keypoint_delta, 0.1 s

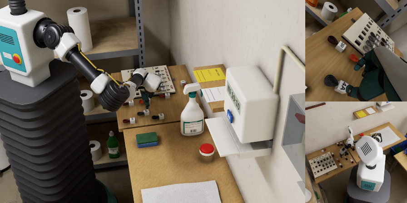R -93 1218 1691, 0 100 5, -27 -5 96, 22, tips 15 21 125, 15 72 125, 6 43 74, -10 40 66, -22 39 59. Base. Camera 2092, -3 58 81, 100 5 0

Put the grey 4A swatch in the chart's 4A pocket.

R502508481501501494498500503t500500500i500500500m500500499r500500500l500500499
